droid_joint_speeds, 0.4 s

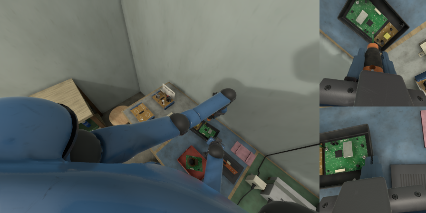R joints 4 -21 116 -16 -55 24, 445 -290 846, 62 -27 -74, -40 -92 0, 2. L joints -42 54 43 0 -97 -131, 553 -209 970, 0 0 -100, -12 99 0, 33. Torso joints 708. Base. Camera 99 21 1622, 54 17 -83, 30 -95 0

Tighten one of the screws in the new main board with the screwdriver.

[0.00, 0.00, 0.00, 0.00, 0.00, 0.00, 1.00, 0.00, -0.03, 0.06, 0.00, -0.03, 2.07, 0.76, 0.000, 0.000, 0.000, 0.000]
